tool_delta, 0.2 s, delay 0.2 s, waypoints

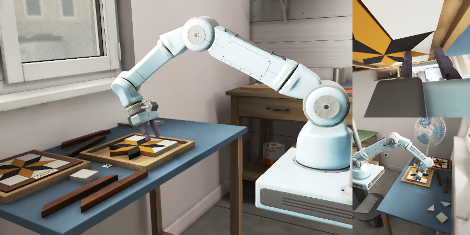R -109 327 1180, 36 90 -23, 55 -1 84, 43. Camera 1146, -1 22 98, 100 4 0

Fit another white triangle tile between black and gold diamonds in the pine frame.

R498500493
